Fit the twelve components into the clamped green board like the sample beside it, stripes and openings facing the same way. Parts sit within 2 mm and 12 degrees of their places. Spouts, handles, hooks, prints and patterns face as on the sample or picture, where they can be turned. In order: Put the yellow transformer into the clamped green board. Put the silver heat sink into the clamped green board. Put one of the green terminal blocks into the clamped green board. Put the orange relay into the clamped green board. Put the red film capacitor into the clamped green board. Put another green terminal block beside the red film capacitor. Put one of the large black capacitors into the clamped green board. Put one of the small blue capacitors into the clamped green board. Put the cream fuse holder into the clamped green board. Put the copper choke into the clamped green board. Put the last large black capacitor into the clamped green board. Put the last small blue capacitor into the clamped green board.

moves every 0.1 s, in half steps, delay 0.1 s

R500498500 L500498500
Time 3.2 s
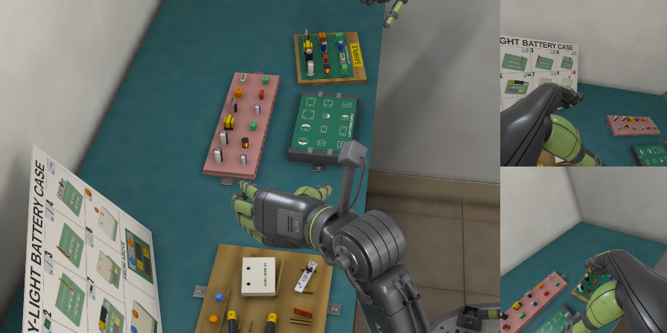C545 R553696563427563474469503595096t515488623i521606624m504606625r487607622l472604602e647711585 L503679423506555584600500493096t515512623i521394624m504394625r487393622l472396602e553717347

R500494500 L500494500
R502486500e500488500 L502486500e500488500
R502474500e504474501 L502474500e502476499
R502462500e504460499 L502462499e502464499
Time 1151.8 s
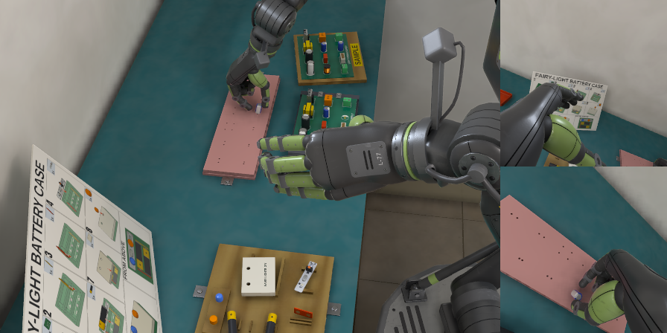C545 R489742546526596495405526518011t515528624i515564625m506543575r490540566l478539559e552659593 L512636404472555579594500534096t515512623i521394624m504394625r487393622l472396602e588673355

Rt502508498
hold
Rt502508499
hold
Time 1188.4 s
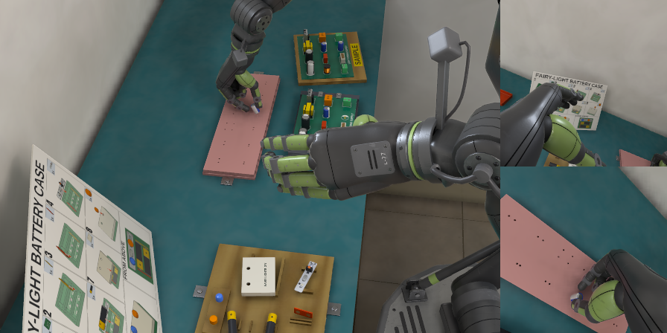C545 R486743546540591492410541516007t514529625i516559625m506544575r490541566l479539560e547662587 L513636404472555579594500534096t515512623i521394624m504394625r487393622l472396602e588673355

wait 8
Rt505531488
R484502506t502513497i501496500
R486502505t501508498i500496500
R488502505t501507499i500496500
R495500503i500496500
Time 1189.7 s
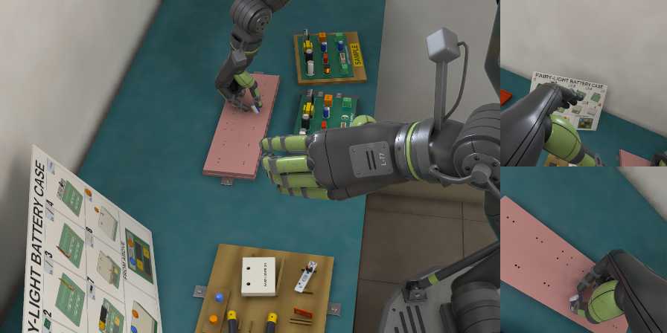C545 R485743546540591492410541516009t514526626i516556625m506544575r490541566l479539560e547662587 L513636404472555579594500534096t515512623i521394624m504394625r487393622l472396602e588673355

Rt501510498i500496500
Rt502514497i501498499m500500499
Rt503521495i502492496m500500497r500500499l500500498
Rt503530491i503485492r500500497l501500497
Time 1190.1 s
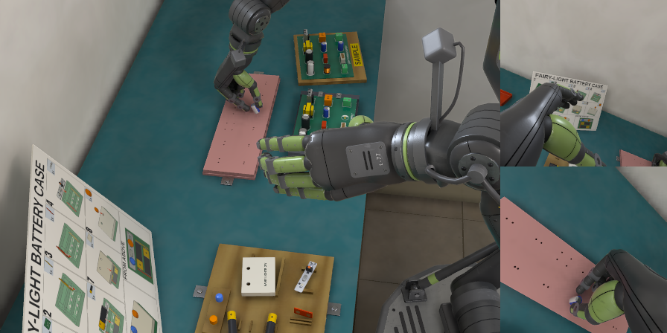C545 R485743546540591491410541516009t514524626i517551625m506544574r490541566l479539560e547661587 L512636404472555579594500534096t515512623i521394624m504394625r487393622l472396602e588673355

Rt504535489i503482491m500500497
Rm500500497r500500497l501501497
Rm500500497r500500497
Rm500500497l500500498
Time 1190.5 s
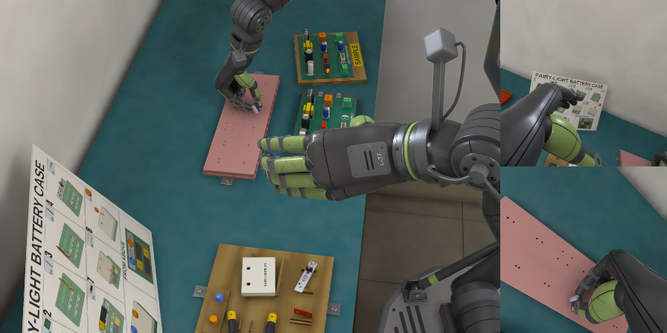C545 R485743546540591491410541516004t513526626i518547623m506544570r491540562l479539556e547661587 L512636404472555579594500534096t515512623i521394624m504394625r487393622l472396602e588673355

Rm501500497r500500497l500500498
Rt505533488m501500497l500500498
R495500505m500500497r499500497l500501498
R493500504
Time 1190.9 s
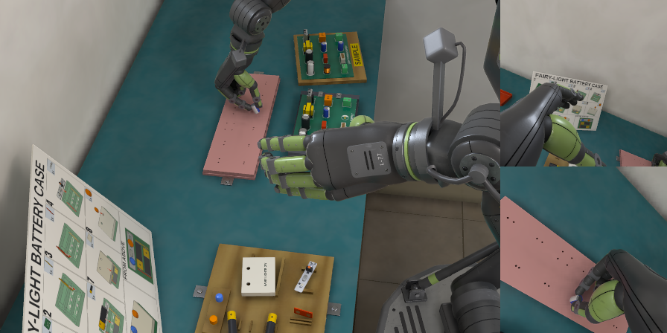C545 R485743546540591491410541516004t513526626i518547623m507544567r491540559l479540553e547661587 L512636404472555579594500534096t515512623i521394624m504394625r487393622l472396602e588673355

R490500506500500500500m500500497r500501498l500501498
R490502506
R488502505500500500500
Ri502487493m500501499r499501499l500501499
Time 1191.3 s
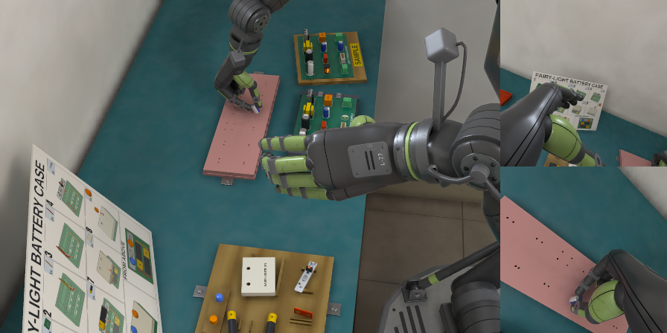C545 R485743546541591491410542516005t513525626i518546623m507544563r490541557l479541551e547662586 L513636404472555579594500534096t515512623i521394624m504394625r487393622l472396602e588673355

R490500506
Rt506534488r499501499
Rr500501499
hold
R488500505r500501500
R486500505
R484500506i502489494
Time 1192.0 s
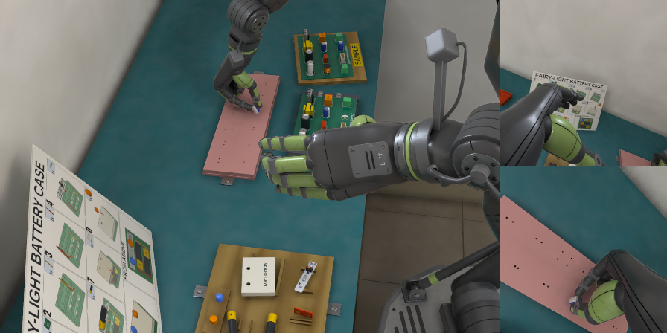C545 R485743546541591492411542516006t514524626i518546622m507545563r490543556l478542551e547662586 L513636404472555579594500534096t515512623i521394624m504394625r487393622l472396602e588673355

R484500506
Rt504535488i502488493
Rt504536488
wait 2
R484500506
hold
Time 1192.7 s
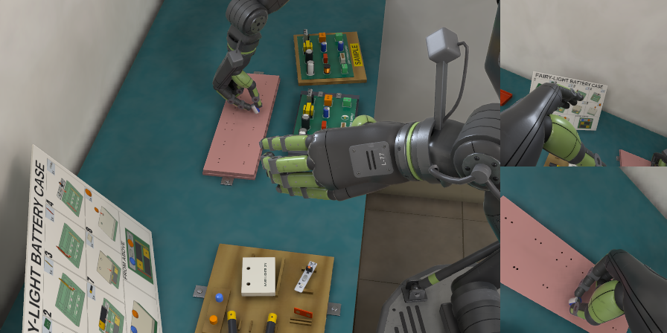C545 R484743546541591492411542516007t514523626i519544621m507545563r490543556l478542551e546662586 L513636404472555579594500534096t515512623i521394624m504394625r487393622l472396602e588673355

R482500508
R482502508
hold
Ri501493496
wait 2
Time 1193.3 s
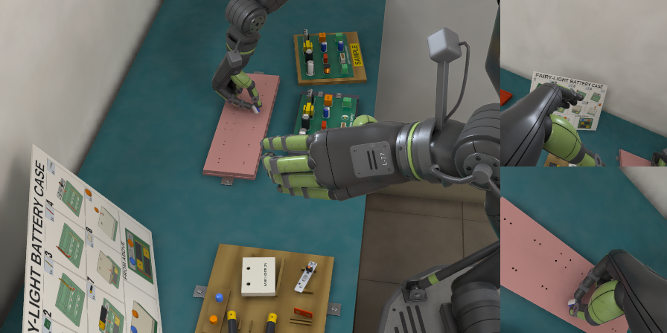C545 R484743546541591491411542516006t514521626i519540619m507545563r490543556l478542551e546663585 L513636404472555579594500534096t515512623i521394624m504394625r487393622l472396602e588673355

R482504508499502496500t504537488i501495497
R482506508499502489500t504536489i501495498
R484506508497500487500i501496498
R484506506497500487500t504536490i501497499
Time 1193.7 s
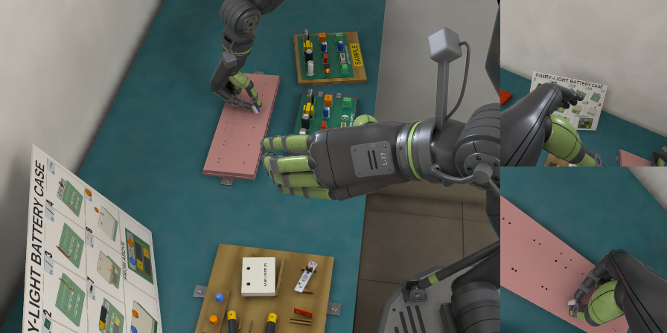C545 R483744546547588490413548516007t513520626i519539619m507545563r490543556l478542551e545663583 L513636404472555579594500534096t515512623i521394624m504394625r487393622l472396602e588673355

R484506506498500485500
R484506506498500485500
R486508507496502484500
R486506507497502487500i500499499
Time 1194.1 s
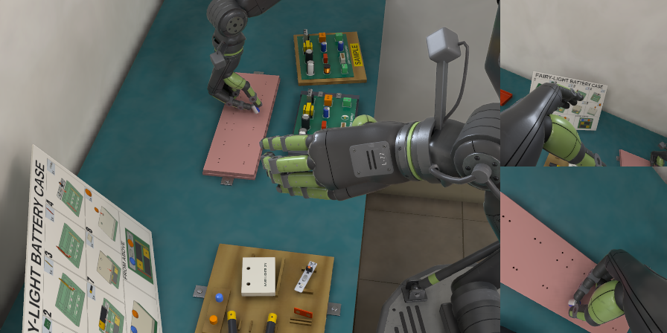C545 R483745546557581489420558514008t513519626i519538619m507545563r490543556l478542551e542666579 L513636404472555579594500534096t515512623i521394624m504394625r487393622l472396602e588673355

R486504507498500493500t504537490
R488504505
hold
hold
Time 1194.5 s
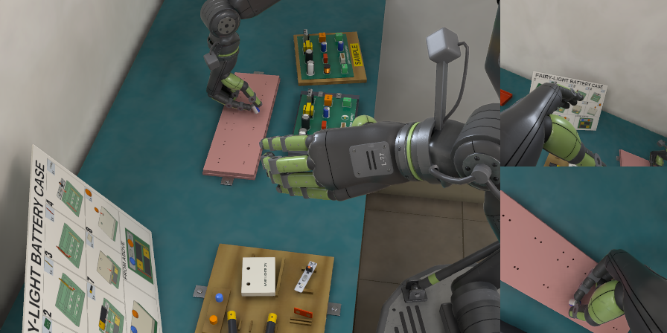C545 R484745546561578487423562513008t513519626i519538619m507545563r490543556l478542551e540668576 L513636404472555579594500534096t515512623i521394624m504394625r487393622l472396602e588673355

R486502507
hold
R485502509
hold
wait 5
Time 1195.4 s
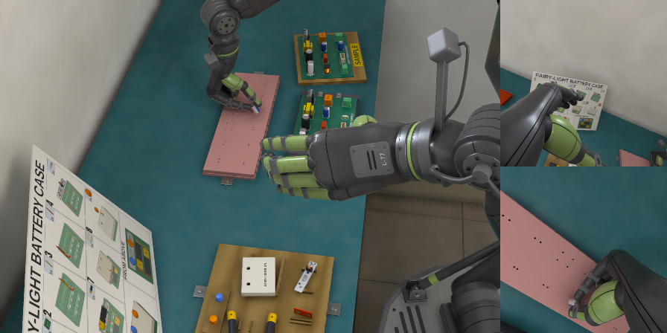C545 R483745546561578487423562513008t514519626i519538618m507545563r490543556l478542551e540668576 L513636404472555579594500534096t515512623i521394624m504394625r487393622l472396602e588673355

hold
hold
hold
hold
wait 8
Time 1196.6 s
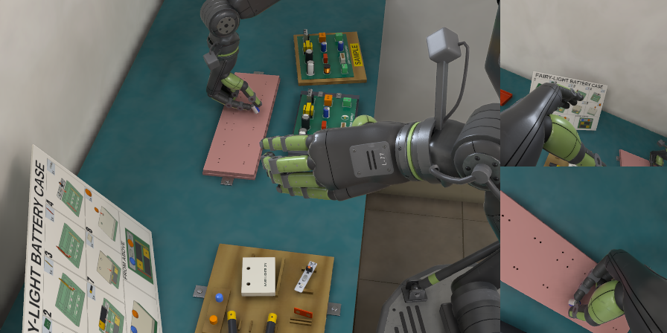C545 R483745546561578487423562513008t514519626i519538618m507545563r490543556l478542551e540668576 L513636404472555579594500534096t515512623i521394624m504394625r487393622l472396602e588673355

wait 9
R485502509
hold
R485502511
hold
Rt503537490
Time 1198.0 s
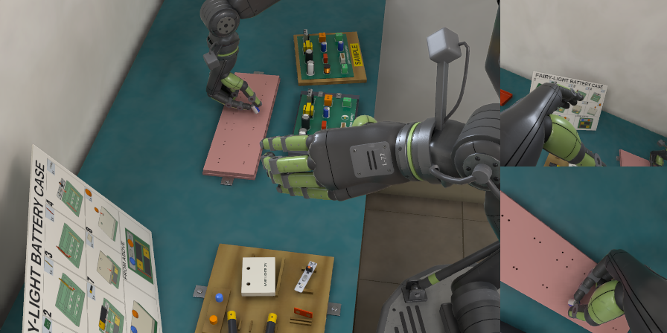C545 R483745546561578487423562513008t514518627i519538618m507545563r490543556l478542551e540668576 L513636404472555579594500534096t515512623i521394624m504394625r487393622l472396602e588673355

R485502509
hold
hold
hold
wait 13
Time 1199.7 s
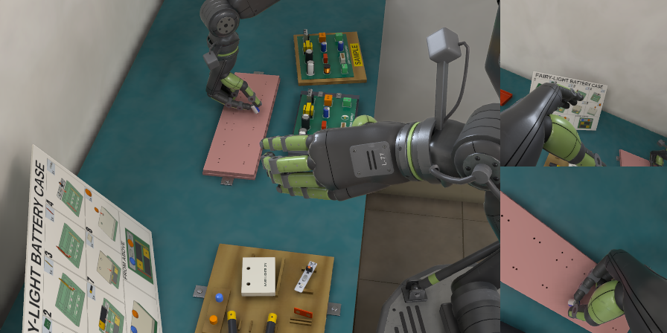C545 R483745546561578487423562513008t514518627i519538618m507545563r490543556l478542551e540668576 L513636404472555579594500534096t515512623i521394624m504394625r487393622l472396602e588673355

hold
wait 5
R490498508502500507500
R492496508503500511500
R496494507502502515500
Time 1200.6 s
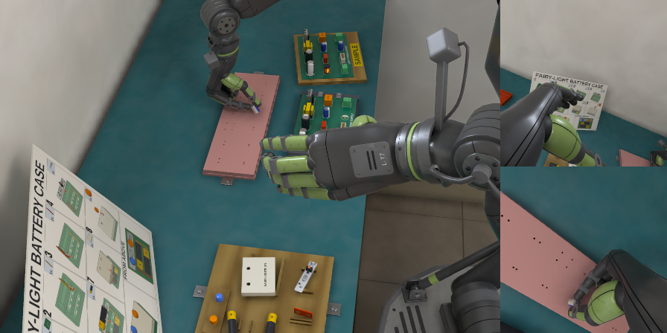C545 R483745546560579488422561513008t514519626i519538618m507545563r490543556l478542551e540668576 L513636404472555579594500534096t515512623i521394624m504394625r487393622l472396602e588673355

R499494506502502515500e517476525
R500492506502500515500t503534490
R502492507503500513500i501496498
R500496506502500509500t503531491i501494497
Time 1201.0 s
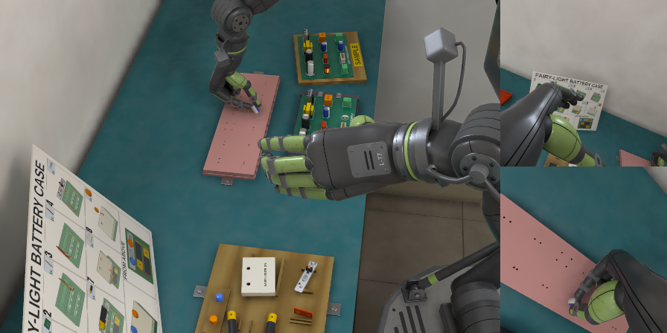C545 R484744546551585489416552515006t514522626i519541620m507545563r490543556l478542551e543663582 L512636404472555579594500534096t515512623i521394624m504394625r487393622l472396602e588673355

hold
R498498508
Ri501492496
hold
R500498506501500504500
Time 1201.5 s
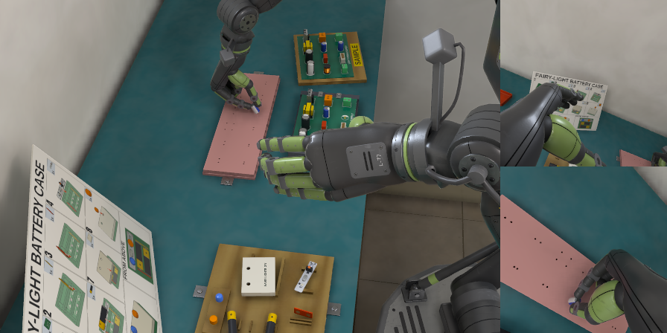C545 R484743546548587490414549515005t514523626i519542621m507545563r490543556l478542551e545662583 L512636404472555579594500534096t515512623i521394624m504394625r487393622l472396602e588673355

R502496507500500506500i501493496
R503496505500500506500
R503496505502500507500
hold
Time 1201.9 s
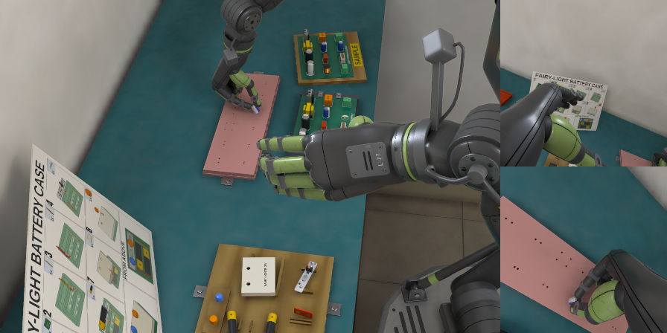C545 R484743546545589490413546515005t514524626i519543621m507545563r490543556l478542551e546662585 L512636404472555579594500534096t515512623i521394624m504394625r487393622l472396602e588673355

R502498507t504527492i502491495
hold
hold
R496500507500500500500t501514497i501496498
R492502506500500502500t499500500i500500501
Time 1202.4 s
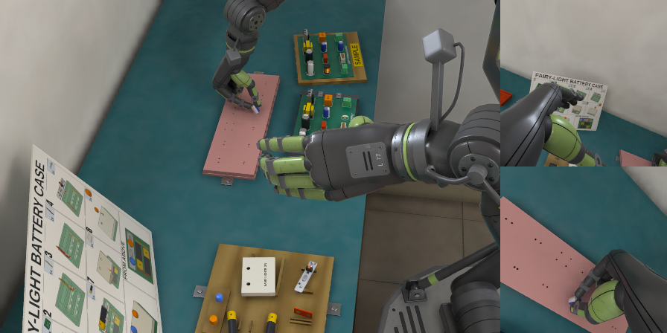C545 R484743546543590490412544515005t514524626i518543621m507545563r490543556l478542551e546661586 L512636404472555579594500534096t515512623i521394624m504394625r487393622l472396602e588673355

Rt500499500i500503501
R499498506t500498499i499506501
R505498503502502500500i497514502m500499503r500499502l500499501
R512496503t500505498i497515503m500499507r500500504l501498505
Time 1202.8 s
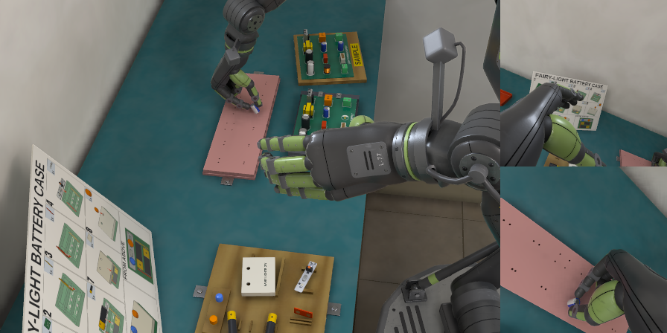C545 R483743547542590490411543515011t514519626i518545621m507545563r490543556l478542551e546662586 L512636404472555579594500534096t515512623i521394624m504394625r487393622l472396602e588673355

R514494501t501509498i498514503m500499504r500499503l500499504
R510496500t501508499i499509502m500498505r500498506l501498504
R506498500t500506500m500499504l500499504
R504498501500500502500t500505500i499503501m500499504r500500503l501499504
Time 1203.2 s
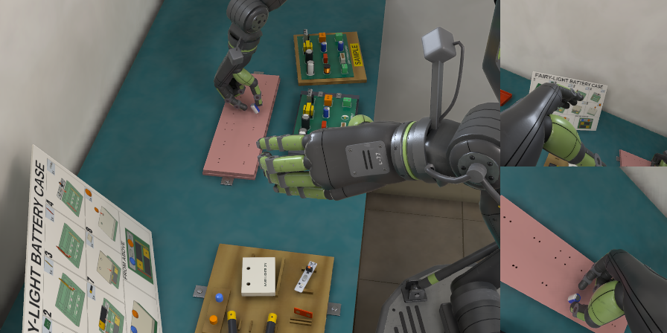C545 R485743547542590491411543517012t515525624i516561624m507543568r490542560l478540555e547661587 L512636404472555579594500534096t515512623i521394624m504394625r487393622l472396602e588673355

Rr500500502
R502498500500500500500t501504499m500500502r500500502
Rt501505499l500500501
Rm500501501r500500502
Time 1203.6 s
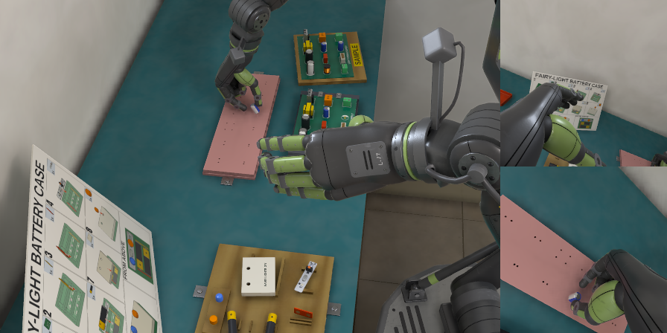C545 R485742547541591490411542516011t515527625i515564625m507542572r490541564l479539559e548661587 L512636404472555579594500534096t515512623i521394624m504394625r487393622l472396602e588673355

R500500502m499501501
Rt501505499
hold
Rt501506499
hold
Ri500501500
Rt501507499
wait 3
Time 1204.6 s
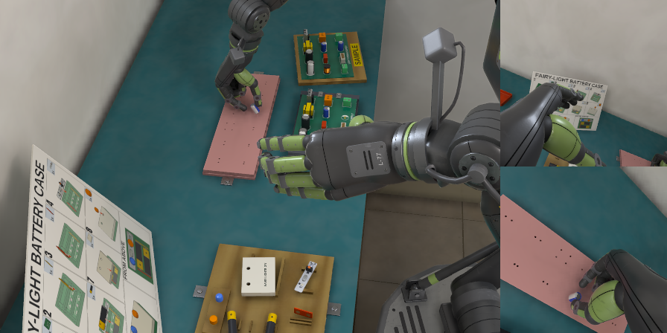C545 R486742547542590491411543516011t515528625i515564625m506543574r490541566l478539559e547661587 L512636404472555579594500534096t515512623i521394624m504394625r487393622l472396602e588673355

Rt501507498
hold
Rt502508498
hold
hold
hold
Rt501509498
hold
hold
Ri499500500
hold
Rt502509498
hold
Rt502510498
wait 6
Rt502510497
hold
hold
hold
hold
Ri500501501
hold
Rt502511498
Ri499501500
Ri499502500
hold
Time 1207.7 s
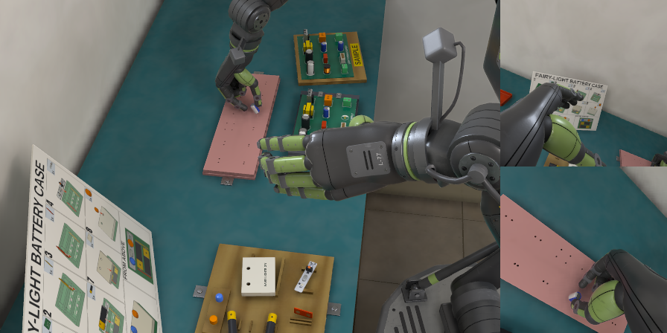C545 R486742547542590491411543516010t515529625i515564626m506543574r490541566l478539559e547661587 L512636404472555579594500534096t515512623i521394624m504394625r487393622l472396602e588673355

Rt502511497
hold
Ri499502500
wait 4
R502498500
R505496497t502511497
R505496497
R505498497
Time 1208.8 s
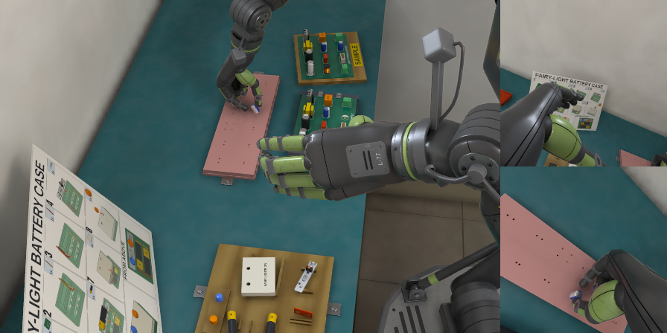C545 R486742546542590491411543516008t515531624i515565626m506543574r490541566l478539559e548661587 L512636404472555579594500534096t515512623i521394624m504394625r487393622l472396602e588673355

Rt502507498i500499500
Rt502506498
R500498498t503504499i501499500
hold
Rt503503499
Rt503502500i499500500
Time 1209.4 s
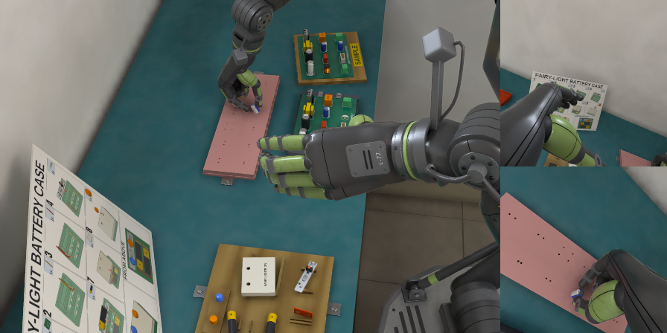C545 R487742546542590491411543517006t515533623i516564626m506543574r490541566l478539559e548661588 L512636404472555579594500534096t515512623i521394624m504394625r487393622l472396602e588673355

Rt503501500
Rt503501500
Rt503501500
Rt503500500
hold
Rt502499500
hold
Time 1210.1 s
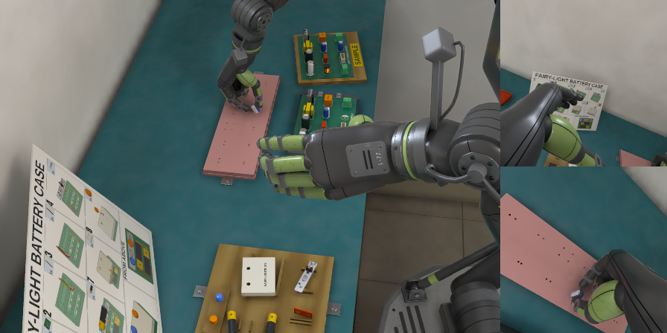C545 R487742546542590491411543516007t516532624i515564626m506543574r490541566l478539559e548661588 L512636404472555579594500534096t515512623i521394624m504394625r487393622l472396602e588673355

Rt500499500
Rt498499501
hold
Rt498499500
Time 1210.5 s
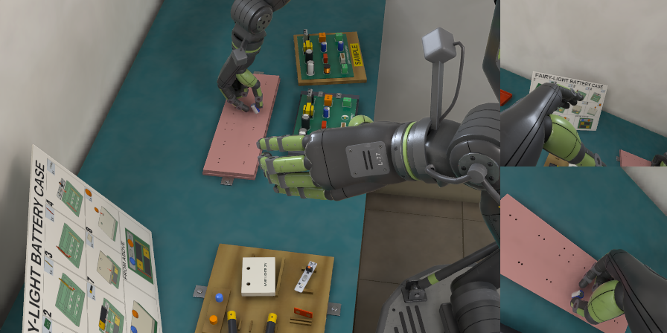C545 R487742546542590491411543516009t516530625i515564626m506543574r490541566l478539559e548661588 L512636404472555579594500534096t515512623i521394624m504394625r487393622l472396602e588673355

Rt499506500i501494500
R502500500499500496500
R502500500498500491500i501494500
R500500500498500491500t500500499i500494500
R500502500500500492500t500504499i500497499
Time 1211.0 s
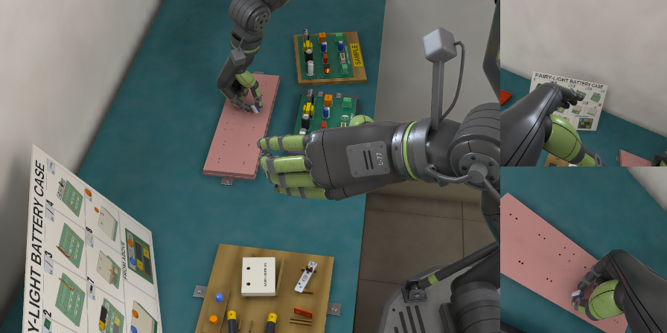C545 R487742546545589490412546516003t515533625i516559626m506543574r490541566l478539559e547661587 L512636404472555579594500534096t515512623i521394624m504394625r487393622l472396602e588673355

R502502500499500496500t501513496i501489496m500500499r500500498l501501499
Rt502522492i503483492m501500497r500500497l501500497
Rt503527490i504479491
Rt503525490m500500497r500500497l501500497
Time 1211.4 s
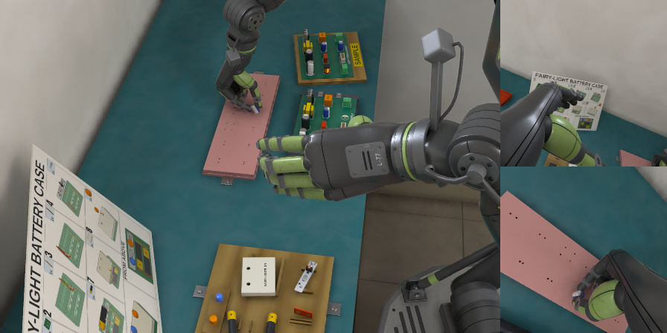C545 R487743545548587489414549516001t515533625i516556625m506544573r490541565l479539558e546662586 L512636404472555579594500534096t515512623i521394624m504394625r487393622l472396602e588673355

R502498500m500500497r500500497l501500497
Rt503524491m500500497
Ri504479490m500500497r500500497l500500498
hold
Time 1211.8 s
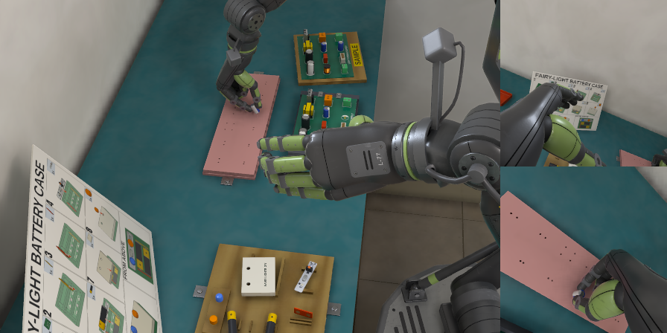C545 R487743545548587489414549516000t515535624i516556625m506544569r490540561l479539555e546662586 L512636404472555579594500534096t515512623i521394624m504394625r487393622l472396602e588673355

Rm500500497r500501497l500501498
R498500501499500496500
R496500501500500494500
R493502502500500494500i503480491m500500497r500501498l500501499
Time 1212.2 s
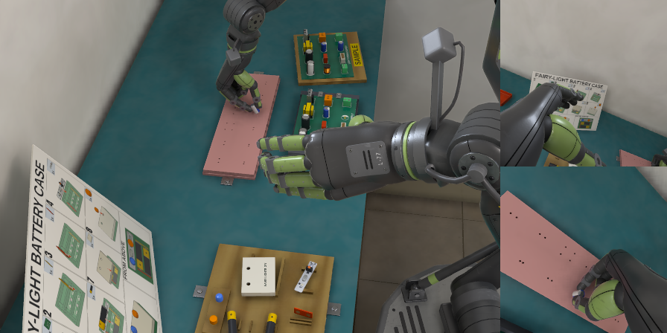C545 R487743546549587489415550516001t515534625i517556625m506544566r490541558l479540553e546662585 L512636404472555579594500534096t515512623i521394624m504394625r487393622l472396602e588673355

R493502502499500496500
R495500503499500498500
Ri502482492m500501499r499501499l500501499
hold
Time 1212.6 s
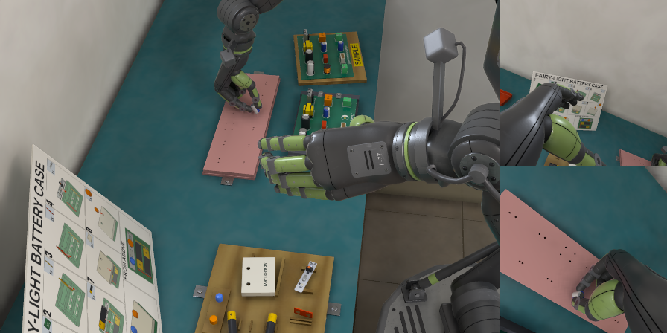C545 R487743546552585489417553515001t515533625i517554625m507544563r490542557l479541551e545663583 L512636404472555579594500534096t515512623i521394624m504394625r487393622l472396602e588673355

hold
R495500505500500500500
R490502508500500498500i496494496
R487502509500500498500
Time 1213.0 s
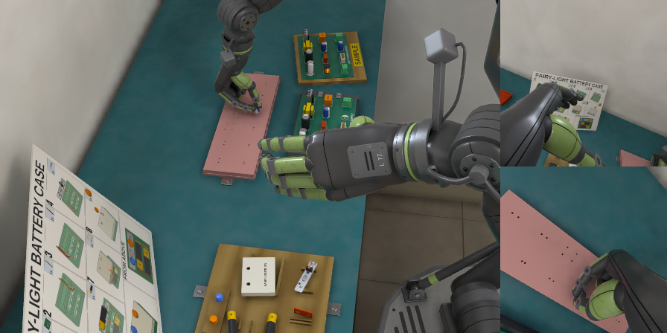C545 R487743545553584489417554515000t513534625i523543621m507545563r490543556l478542551e544663583 L512636404472555579594500534096t515512623i521394624m504394625r487393622l472396602e588673355

R487502511500500498500i497495497
R486502513500502500500i500493496
hold
Rt507526490i500498499
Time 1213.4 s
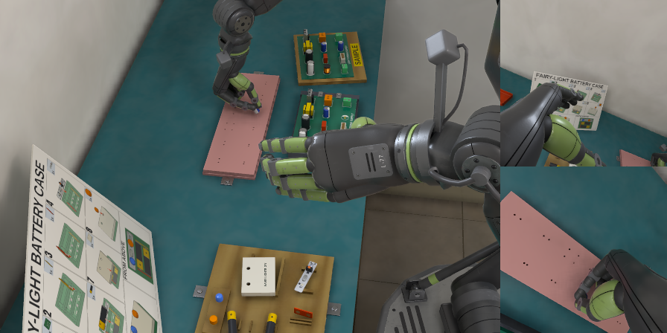C545 R486743544555583488418556515000t510532625i519539618m507545563r490543556l478542551e543664581 L513636403472554579594500534096t515512623i521394624m504394625r487393622l472396602e588673355

hold
R492500517i500499500
R493498513503500505500t507519494i499506503m500500502r500500502l500499501
R495496511502500509500t506505498i497519506m500499506r500499504l501498506
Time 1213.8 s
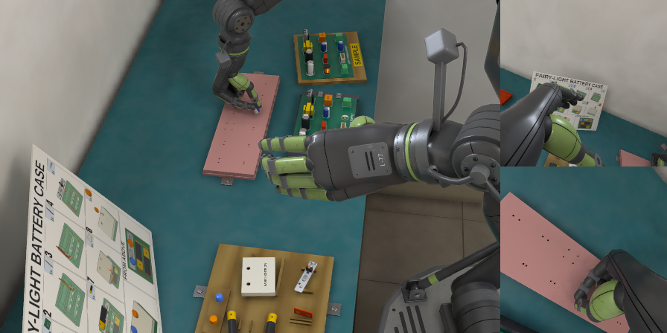C545 R486743544555583488418556515000t510532625i519538618m507545563r490543556l478542551e543664581 L513636404472555579594500534096t515512623i521394624m504394625r487393622l472396602e588673355

R496494509503500513500t505495499i496528507m500497509r500499506l501498505
R496492507504500516500t506494500i496530507m500499508r500499504l501498507
R500494506502500515500t503495500i497522504m500500505
R504490501503500513500i499507501m500500502r500500502l500500503
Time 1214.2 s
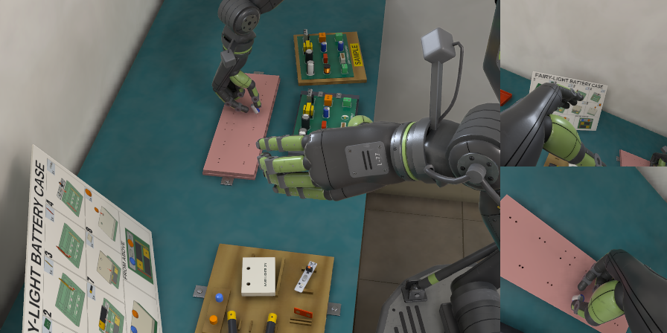C545 R485742545548587490414549516011t515526624i516563625m507542571r490541562l479539556e545662584 L512636404472555579594500534096t515512623i521394624m504394625r487393622l472396602e588673355

R504492499503500513500m500501502r500500502e508486508
R504494499501500511500t500501500i500499500r500500502
Rt499501500i500498500r500500502
hold
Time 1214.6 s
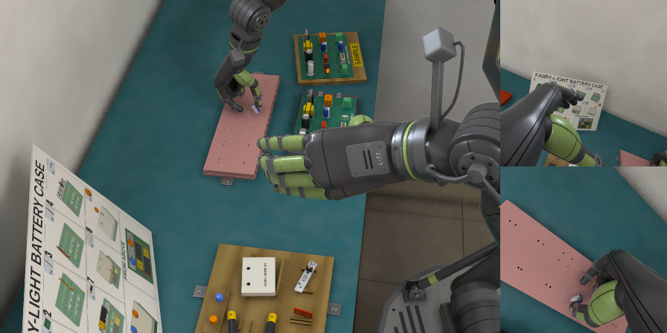C545 R485741545540591491410540517017t516524625i515570626m507543574r490541564l478539559e547660587 L512636404472555579594500534096t515512623i521394624m504394625r487393622l472396602e588673355

Rr500499501
Rr500499501
hold
R502498500
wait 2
R505498503502504500500
R511498507504508501500
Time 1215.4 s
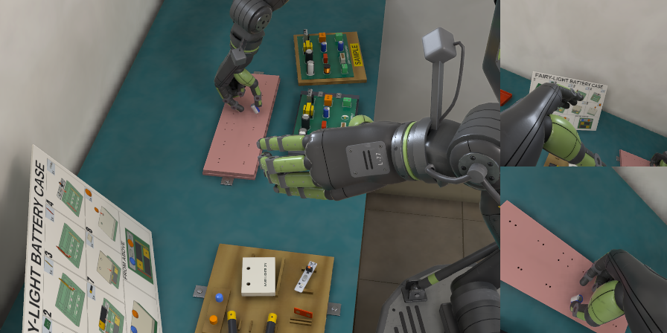C545 R485741545539592491410540517016t515525625i515568626m507544574r490540566l478539559e547660587 L512636404472555579594500534096t515512623i521394624m504394625r487393622l472396602e588673355

R513498507504510499500
R511500507504510499500
hold
R501498502502502500500
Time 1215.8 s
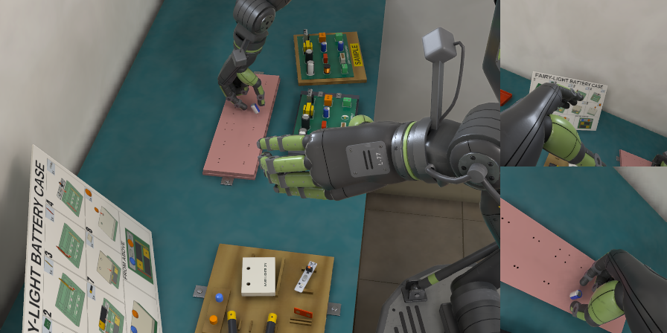C545 R487742546539592491412540524016t515525625i515568626m507544574r490540566l478539559e548659588 L512636404472555579594500534096t515512623i521394624m504394625r487393622l472396602e588673355

R502498500
R502498500
hold
Rt500506500i500494500
R502500500499500498500
